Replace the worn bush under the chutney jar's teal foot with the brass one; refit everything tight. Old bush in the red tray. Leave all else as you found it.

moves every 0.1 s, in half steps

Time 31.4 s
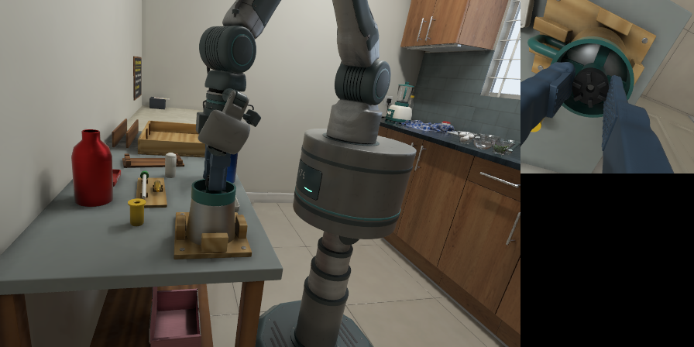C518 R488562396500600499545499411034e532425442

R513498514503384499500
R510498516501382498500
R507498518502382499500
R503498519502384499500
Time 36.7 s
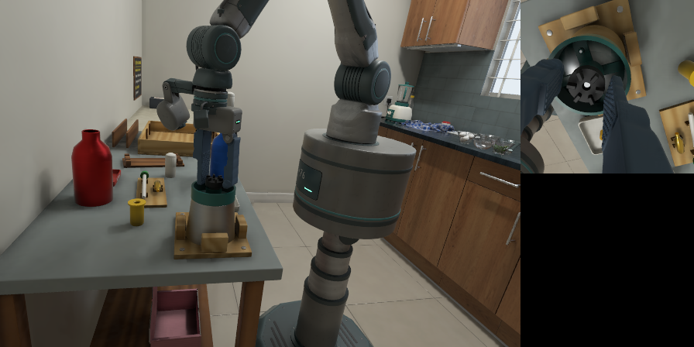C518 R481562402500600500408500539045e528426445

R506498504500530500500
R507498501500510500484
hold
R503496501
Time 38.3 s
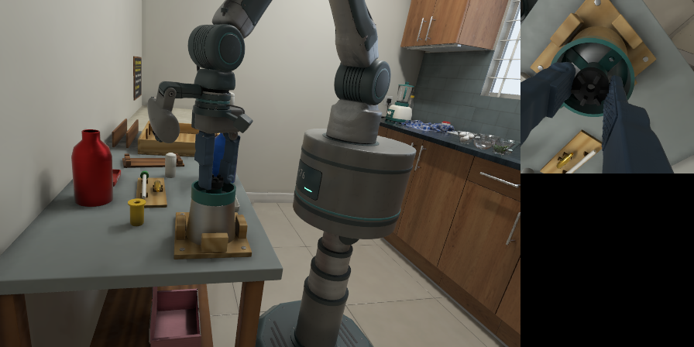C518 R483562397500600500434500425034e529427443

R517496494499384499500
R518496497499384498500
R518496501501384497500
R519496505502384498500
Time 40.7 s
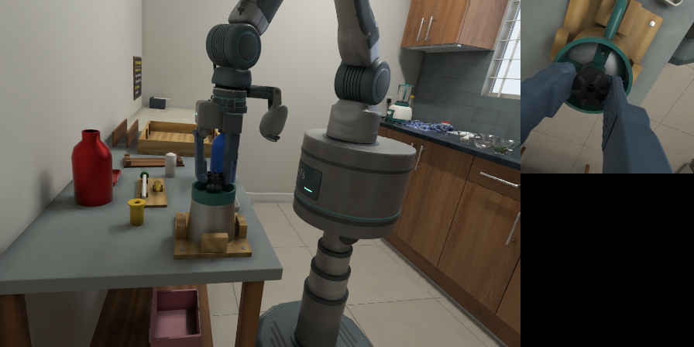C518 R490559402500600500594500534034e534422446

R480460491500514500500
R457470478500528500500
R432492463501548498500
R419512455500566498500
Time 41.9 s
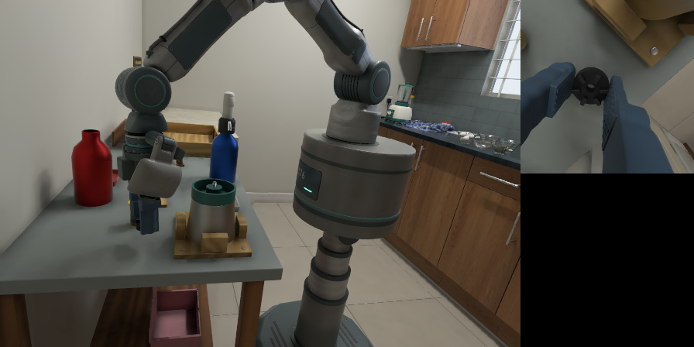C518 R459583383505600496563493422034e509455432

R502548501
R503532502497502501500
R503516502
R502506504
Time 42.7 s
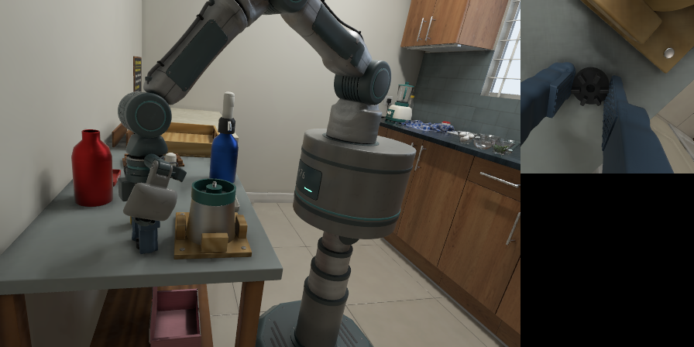C518 R458593383505600493557492418034e507460431

hold
R502496501
R503494499
R504490501
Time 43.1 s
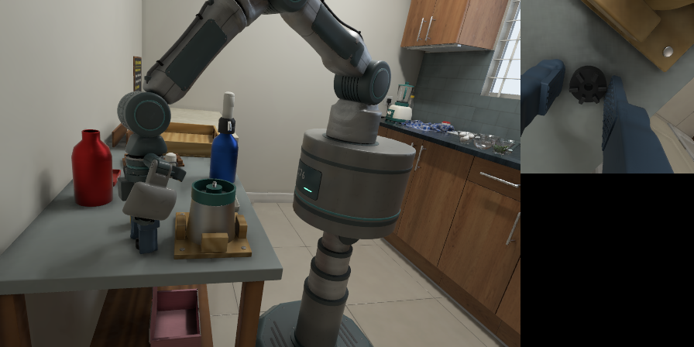C518 R459592383505600493556491418044e507460431

R504486501
R504474501
R503458502500498500500
R503436502500486500500
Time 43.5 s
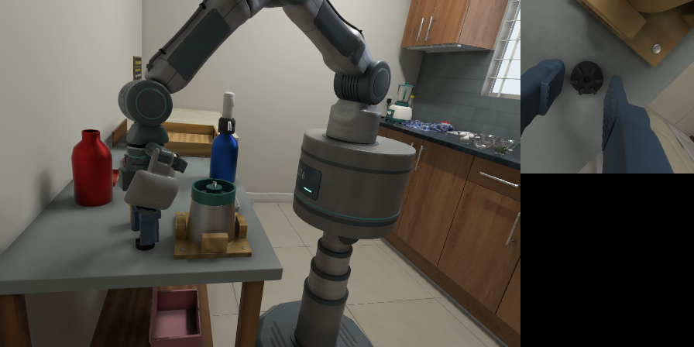C518 R459586382505600493558491419044e509457432

R508420505500472500493
R518408513502456501500
R529402521505440504500
R544408529504428504500
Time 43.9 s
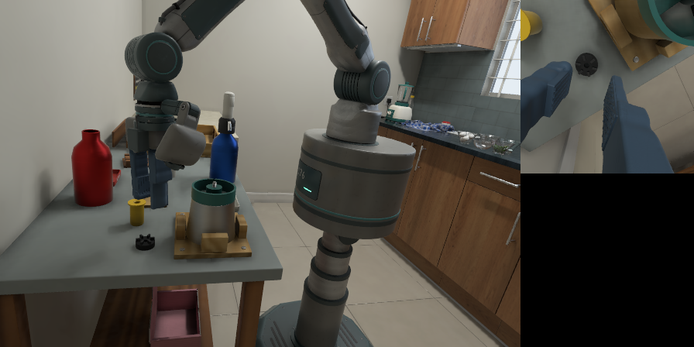C518 R463567385505600496583494445037e515444436

R558420538504424505500
R571436546502422503500
R580450550501424504500
R582470552501434504500
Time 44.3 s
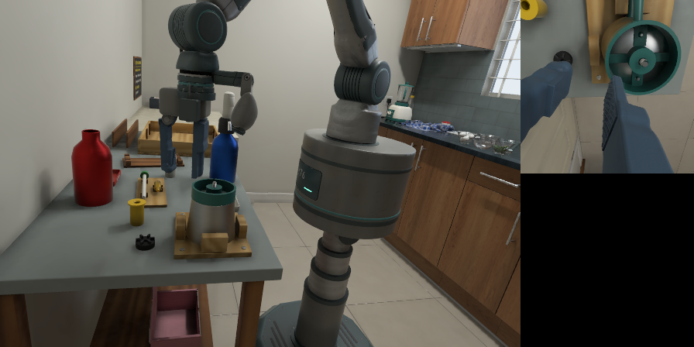C518 R479555394502600499600498498037e528428443

R579488549500444504500
R563502540502462502500
R543508526502478500500
R520508514500490498500
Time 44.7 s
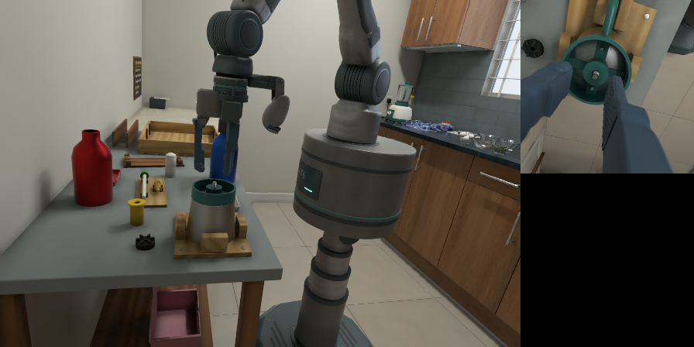C518 R490555401500600500597500523037e535420447

R507502506
R501498502500500500500
hold
hold
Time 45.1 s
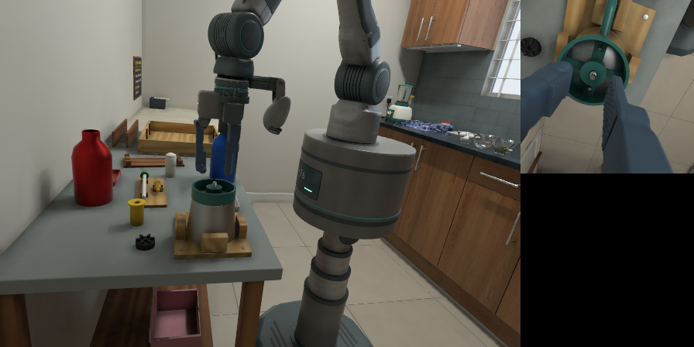C518 R490556401500600500597500523037e536420447

R501508502
R501520502
R501534502500498500500
R501538502
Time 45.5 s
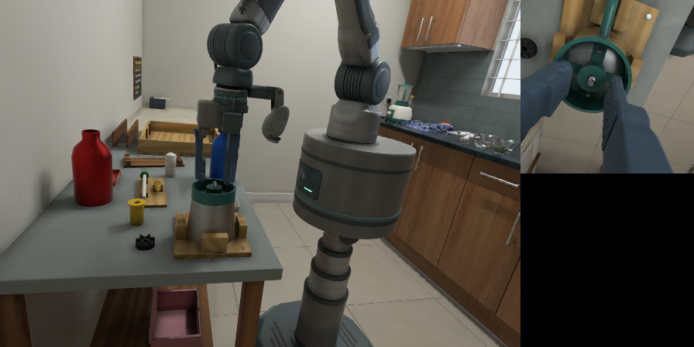C518 R490561401500600500597500524037e534422445

R501534502
R501524502
R501512502
R500502502
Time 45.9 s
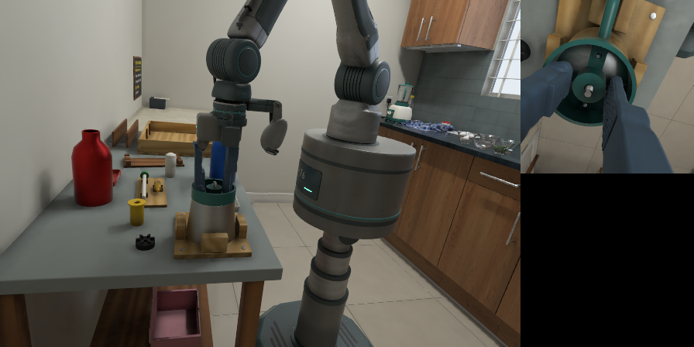C518 R490566401500600500597500524037e531425443

hold
R500496502500500500486
hold
R500498502
hold
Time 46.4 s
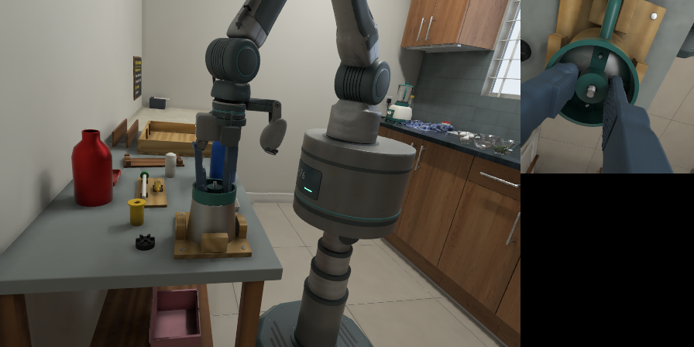C518 R490566401500600500597500524031e531425443

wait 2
R500496502
hold
R498490501
R500484502
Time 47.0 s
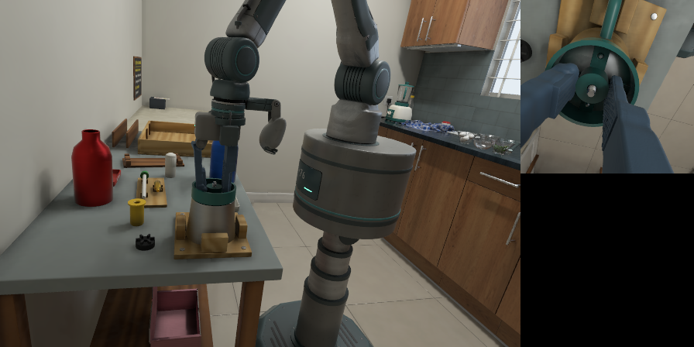C518 R490565401500600500597500524031e531425443

R500480502
R501478502
R501480502
R501488502
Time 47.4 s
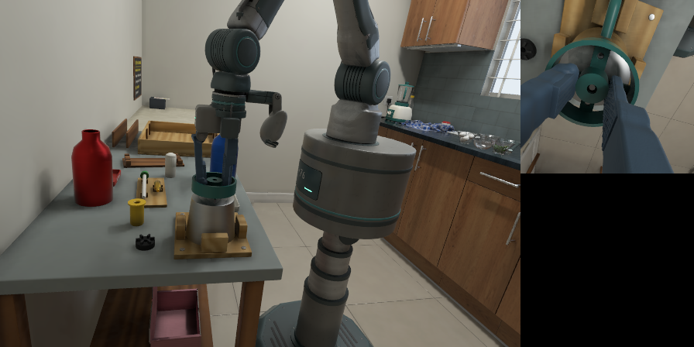C518 R490562401500600500597500524031e532424444

hold
hold
R501476502
R500456502
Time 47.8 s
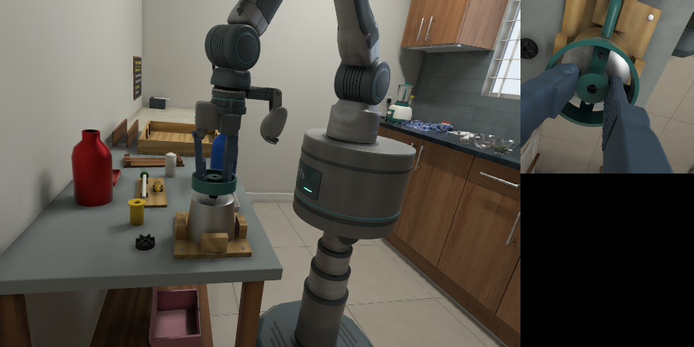C518 R490559401500600500597500524031e533423445

R491448494
R478458482
R451478465
R425500452
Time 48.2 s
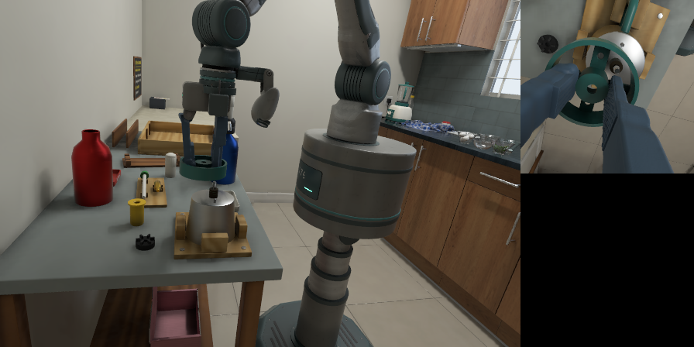C518 R482553395500600500597500524031e533422446

R407520450
R400530456
R399540469
R400548481
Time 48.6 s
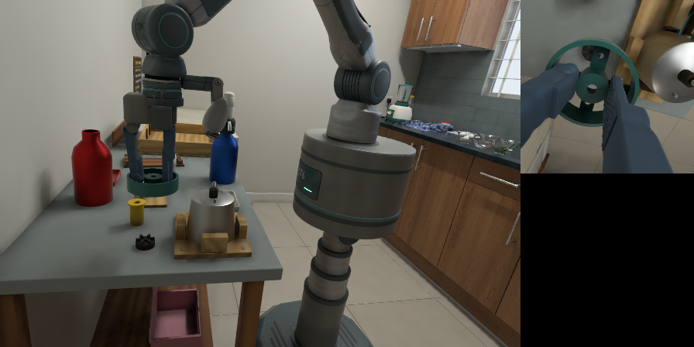C518 R461560386501600501597499524031e520437438

R402558490
R405564499
R414574506
R425580512
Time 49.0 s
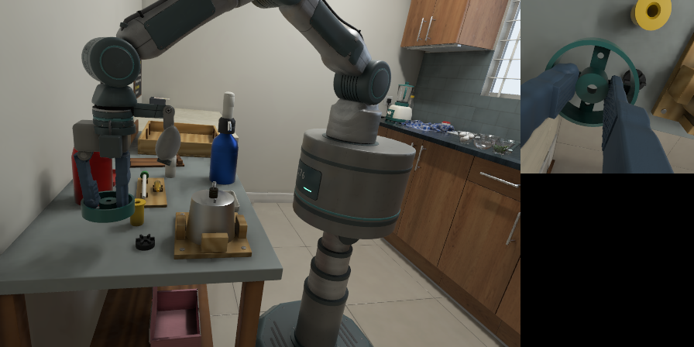C518 R441575386501600501597499524031e507457435

R452578513
R475570508
R493552504
R500536502
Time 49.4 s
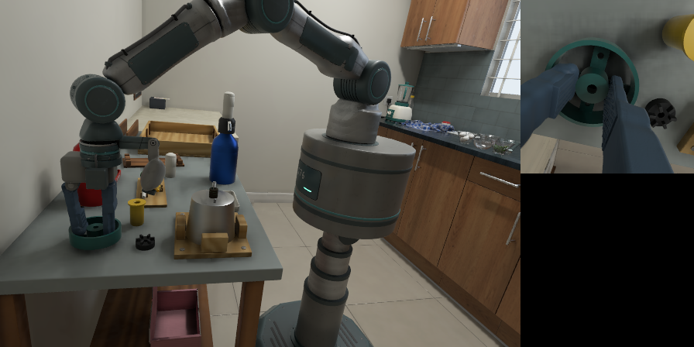C518 R436589387500600500597500524031e500470434

R501516502
R501506502500500500509
hold
R503500503500500500510
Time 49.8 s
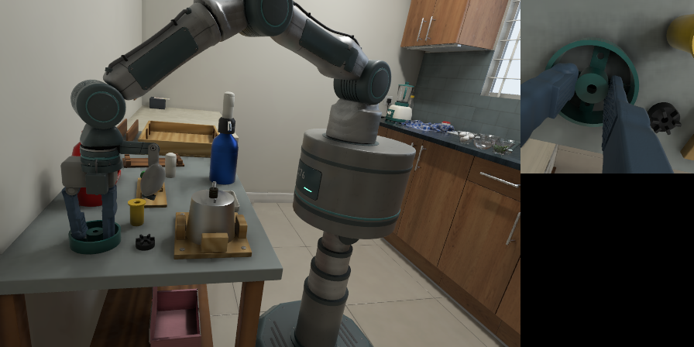C518 R436591387500600500597500524035e500472434

R505498503500500500504
R505496503
hold
hold
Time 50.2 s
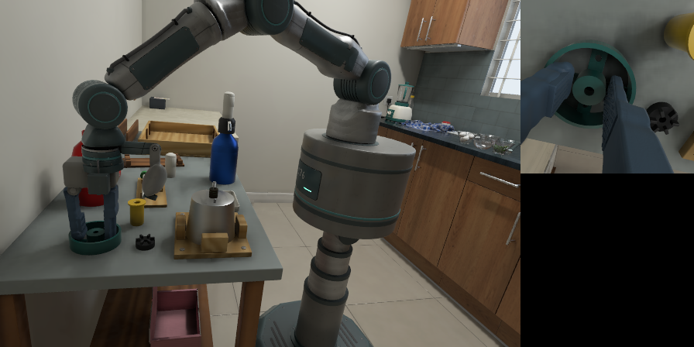C518 R437591387500600500597500524035e500471434

hold
hold
hold
R501478502
R503460503
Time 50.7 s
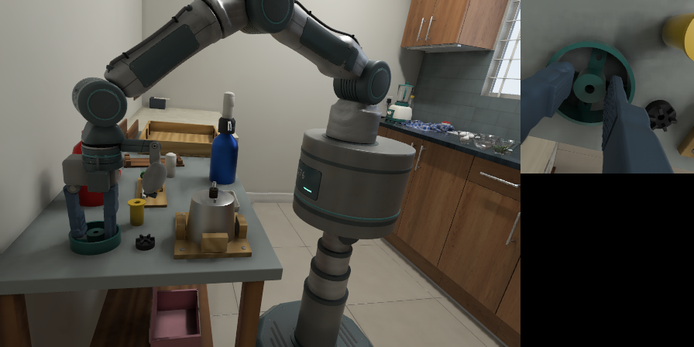C518 R437588387500600500597500524035e501470434

R511442505
R524434510498500500493
R546428514
R567428519
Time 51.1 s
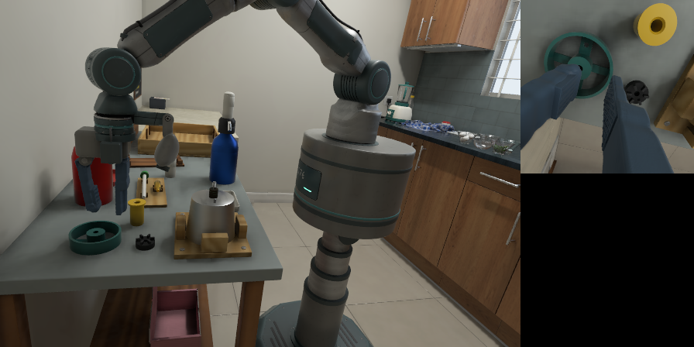C518 R441577388500600499597500524029e505457436

R583434523
R589438525502502499500
R592444528
R595448526500502498500
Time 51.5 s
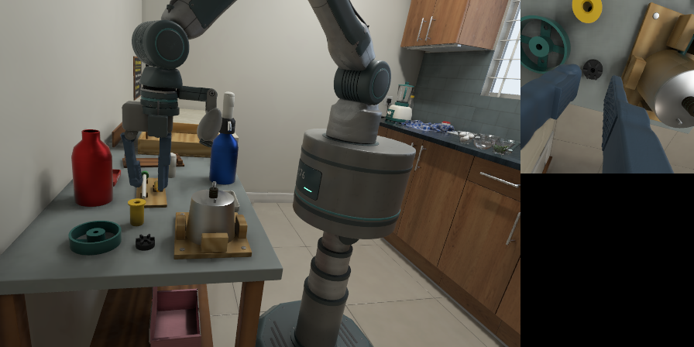C518 R462563394500600500597501523028e517438440

R596454528
R596460527
R594468527
R585480524500502498500
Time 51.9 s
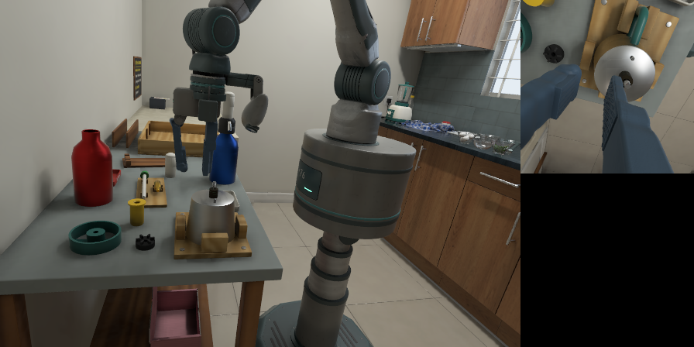C518 R482555399500600500597501523028e530424446

R564498517
R538512511
R517512506
hold
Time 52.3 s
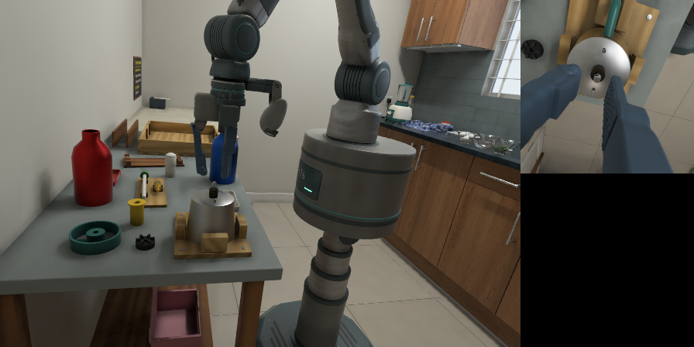C518 R489557401500600500598500522028e534421447

hold
hold
R502506502
R502516502
R502532502
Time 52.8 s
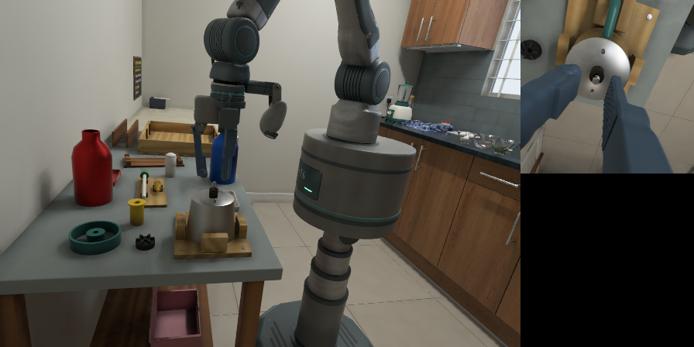C518 R489559401500600500598500522028e533422446

R500542502
R500540502
R501528504
R499512504
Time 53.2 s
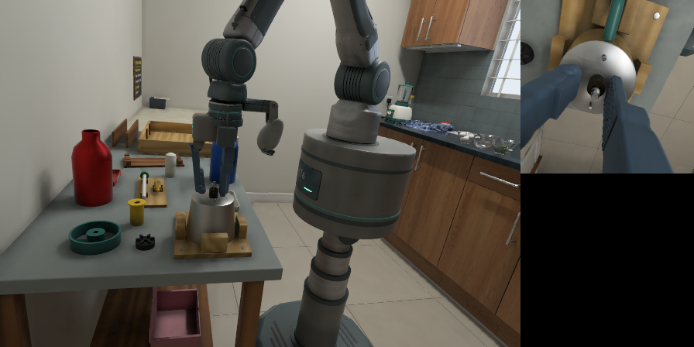C518 R489567401500600500598500522028e530426442

R498502502
hold
hold
R502498502500500500484
hold
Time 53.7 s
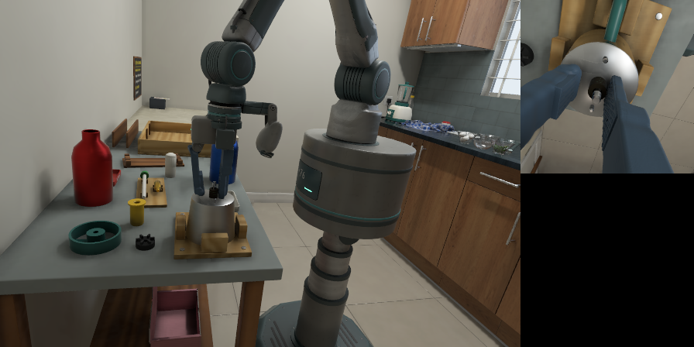C518 R488568401500600500598500522028e529427442

hold
hold
hold
hold
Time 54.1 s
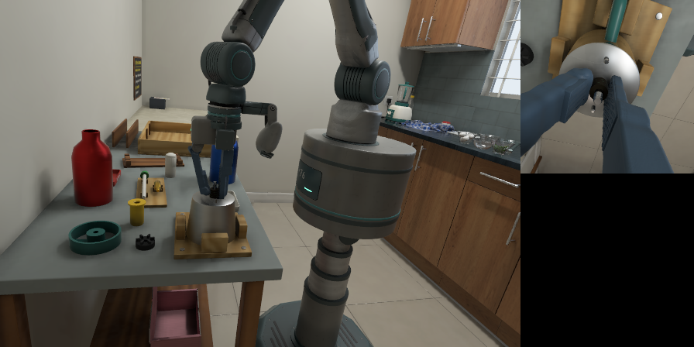C518 R488568401500600500598500522017e529427442

R501496504500500500494
R499494504
R498492502
R498486502
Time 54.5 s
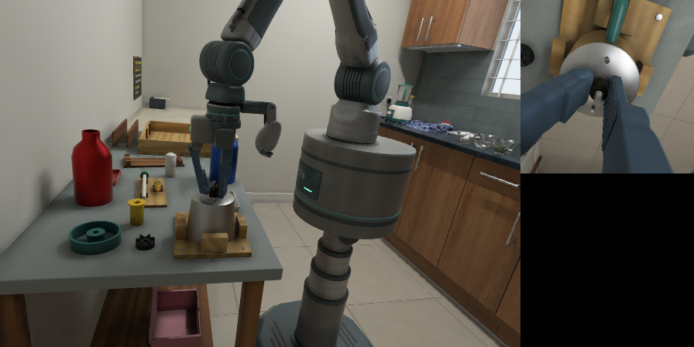C518 R488567401501600500598499522017e529427442

R502480502
R502476502
R502474502
R502470502
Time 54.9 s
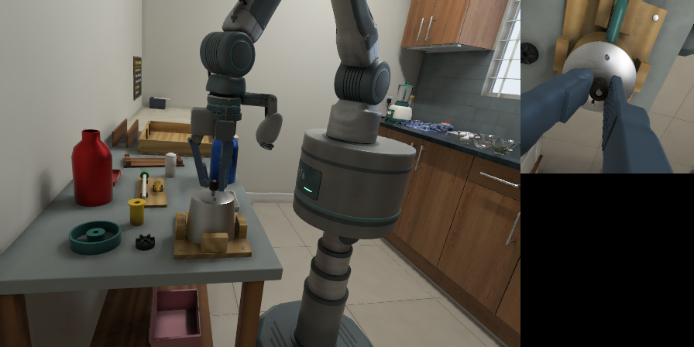C518 R488563401501600500598499522017e531425444

R502468502
R502470502
R502474502
R502482502
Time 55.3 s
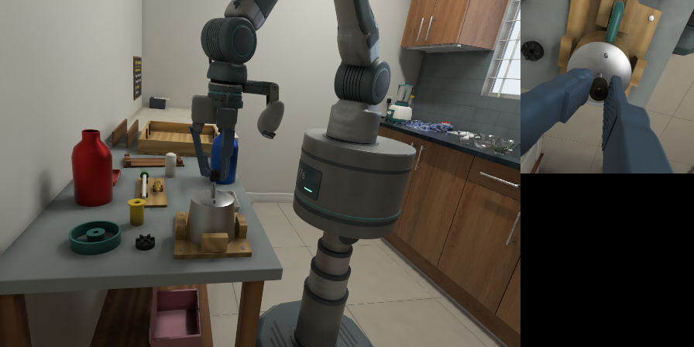C518 R488558401500600500598500522017e533422446

R502492502
hold
hold
R499478504
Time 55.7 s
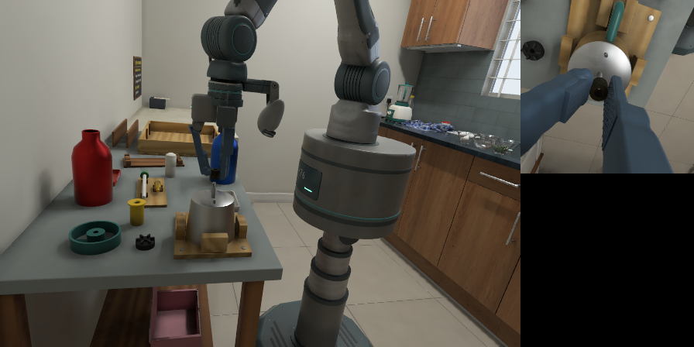C518 R488557401501600500598499522017e533422446

R495460511
R478452532
R459456552
R439468568
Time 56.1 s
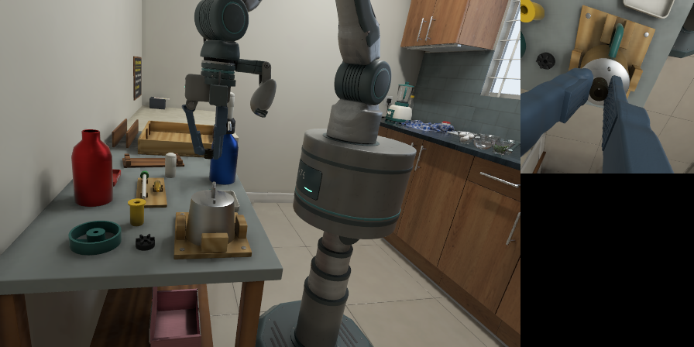C518 R482548408501600500598499522017e535418452

R429484578
R422498581
R421506579
R419512576
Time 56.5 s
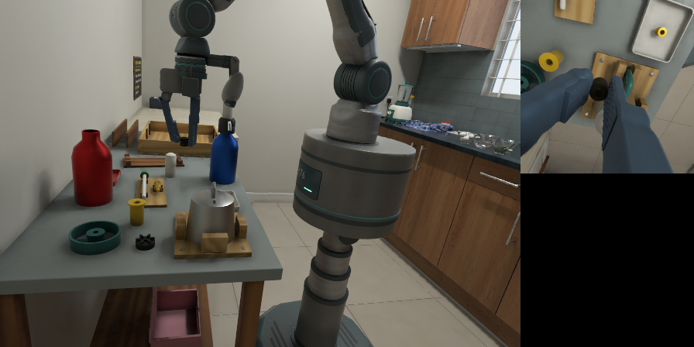C518 R465549424501600500598499522017e527419460

R418516572
R419520570
R417522568
R416524565
